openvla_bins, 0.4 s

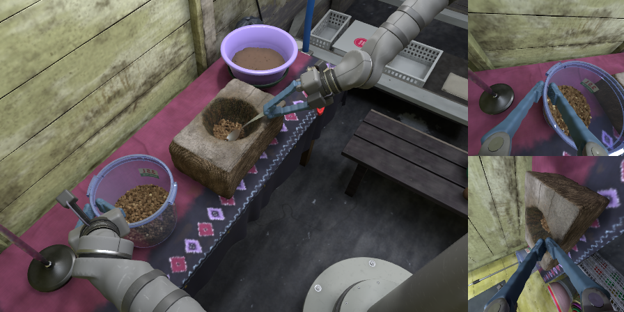R 95 -121 942, -81 33 49, 59 46 66, 0. L -306 117 773, -41 -18 90, 85 -45 29, 9. Camera 850, -2 -58 -81

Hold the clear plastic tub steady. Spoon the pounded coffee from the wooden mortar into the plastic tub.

124 126 132 128 105 144 0 128 128 128 128 128 128 0
